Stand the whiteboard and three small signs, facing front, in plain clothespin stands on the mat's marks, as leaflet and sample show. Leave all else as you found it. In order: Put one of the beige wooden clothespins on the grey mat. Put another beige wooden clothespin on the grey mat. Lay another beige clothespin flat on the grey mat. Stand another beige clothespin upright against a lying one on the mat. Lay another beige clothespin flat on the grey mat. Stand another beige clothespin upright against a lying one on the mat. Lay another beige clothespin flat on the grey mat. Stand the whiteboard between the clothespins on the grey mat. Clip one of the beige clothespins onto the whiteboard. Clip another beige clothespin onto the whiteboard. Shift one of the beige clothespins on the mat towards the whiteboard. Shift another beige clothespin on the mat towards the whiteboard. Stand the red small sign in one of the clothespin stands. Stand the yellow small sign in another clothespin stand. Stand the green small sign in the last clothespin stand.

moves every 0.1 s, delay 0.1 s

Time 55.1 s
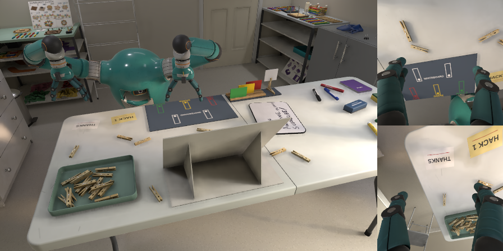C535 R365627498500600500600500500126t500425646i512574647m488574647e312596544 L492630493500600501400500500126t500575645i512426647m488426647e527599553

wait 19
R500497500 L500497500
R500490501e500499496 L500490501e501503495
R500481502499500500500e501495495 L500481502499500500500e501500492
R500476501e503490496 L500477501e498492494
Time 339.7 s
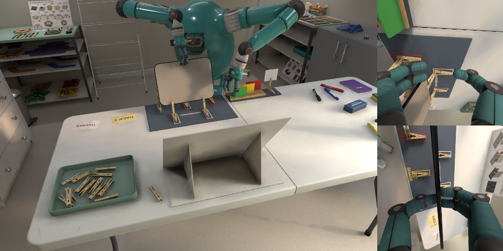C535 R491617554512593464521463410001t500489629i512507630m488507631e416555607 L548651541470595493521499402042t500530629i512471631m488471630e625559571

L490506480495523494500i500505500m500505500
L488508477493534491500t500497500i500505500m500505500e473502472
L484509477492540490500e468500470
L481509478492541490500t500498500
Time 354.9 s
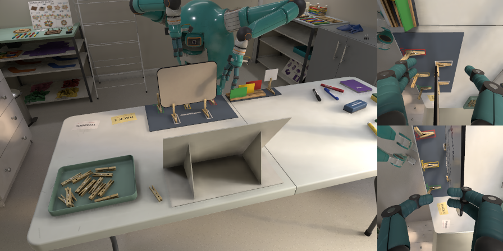C535 R480599546503600501513501401024t500479629i512520631m488520631e426550603 L548631542476597494516498401091t500557646i512450647m488448647e628556577

R454498543501510501500e448493535 L500462500500504496500t500492500i500512500m500511500
R455498542501510500500e452493539 L499462500500505496500t500492500i500512500m500511500
R455498542501510500500 L500462499501505496500t500491500i500512500m500512500
R454499542501510500500 L502463499501504495500t500491500i500512500m500512500
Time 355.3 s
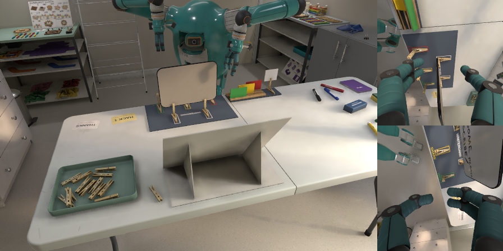C535 R462597562502600500500500400024t500479629i512520631m488520631e409548615 L549616542481598495510497401071t500549646i512462647m488460647e628554576

R454497542501510501500 L509473496500504495500t500491500i500512500m500512500
R455497542501510501500 L519494493500504496500t500489500i500512500m500513500
R456497542501510501500e472499554 L525512491501504496500t500488500i500507500m500512500
R456497542501510500500e477499557 L525523491501504496500t500488500i500506500m500506500
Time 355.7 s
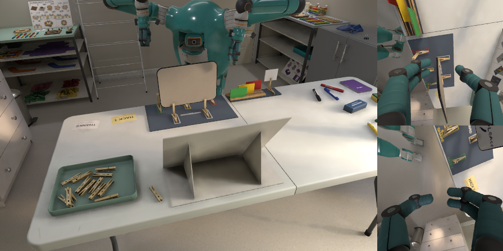C535 R440596583501600500483500401024t500479629i512520631m488520631e389548642 L554606540488599497503497400041t500535646i512478647m488477647e628554577

R454497542501510500500e481502559 L524529491500504496500t500487500i500504500m500505500
R455498542501510501500e486504558 L523530492500504496500t500496499i500502499m500503499
R455497542501510501500e491504559 L523529492500504496500t500492497i500508497m500509497
R456497541501509501500 L523529491500504496500t500496500i500501500m500501500
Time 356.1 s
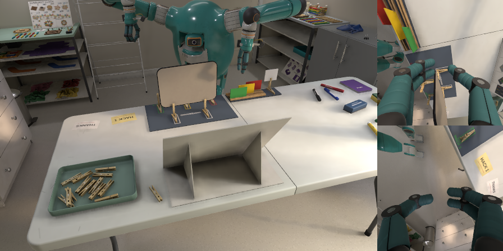C535 R420595601501600500468500405024t500479629i512520631m488520631e383549669 L565619537493600499496498400024t500524645i512483646m488483647e630555580

R458497539501509501500 L521528492501504496500t500494499i500503499m500504499
R462497535500509501500 L519525493501504496500t500486495i500510497m500509497
R471498527500507500500 L515519494500503497500t500499501i500498501m500497501
R479499519501504500500 L510513496500502498500
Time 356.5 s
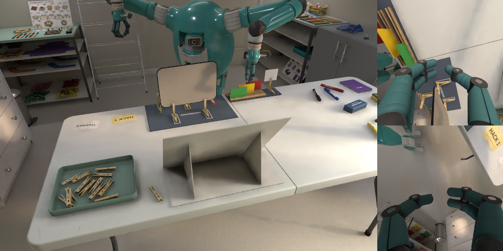C535 R402594617500600500456500410024t500479629i512520631m488520631e384552689 L574630534499600500490500400005t500512642i512490644m488490644e631556581

R488499511501502501500 L506508498500501499500m500493502
R495500504500501501500
hold
hold
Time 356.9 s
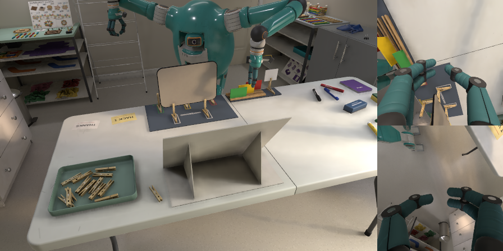C535 R398593621500600500453500412024t500479629i512520631m488520631e384552693 L576633533500600500489500401017t500518646i512484647m488483647e631556581

hold
B500498503
B498493513
B496486526
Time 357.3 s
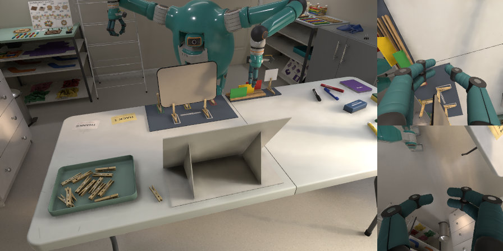C535 R398593620500600500454500411024t500479629i512520631m488520631e383552691 L577633534500600500490500400018t500518646i512483647m488483647e631556583

R499500502 B495478538
B494472547
B494469554
B494467557
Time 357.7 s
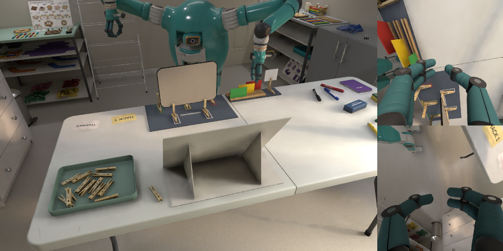C535 R395593611500600500467500406024t500479629i512520631m488520631e371552680 L585633551500600500504500400018t500518646i512483647m488483647e632556606

B493468556
B494471551
B495476543
B496482532
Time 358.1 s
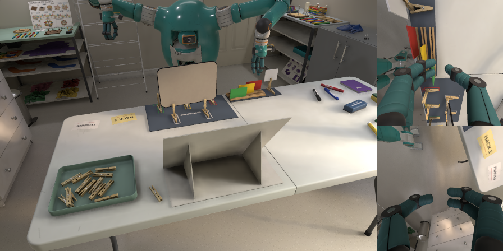C535 R394593602500600500481500402024t500479629i512520631m488520631e362552668 L590633568500600500518500402018t500518646i512483647m488483647e629556627

B497489520
hold
L502501500
hold
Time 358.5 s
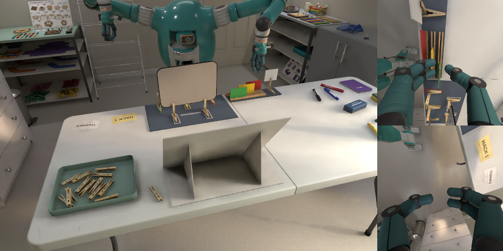C535 R394593598500600500486500401024t500479629i512520631m488520631e357552660 L591633575500600500523500403018t500518646i512483647m488483647e627556638

hold
hold
hold
hold
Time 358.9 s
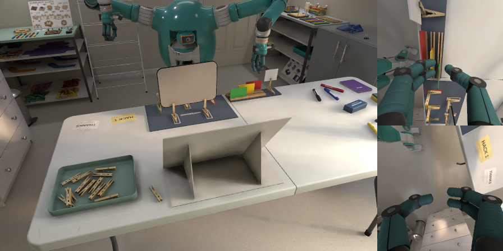C535 R394593598500600500485500401024t500479629i512520631m488520631e357552661 L592633574500600500523500403018t500518646i512483647m488483647e627556638

L501509507
L502519515
L504527523
L505530527
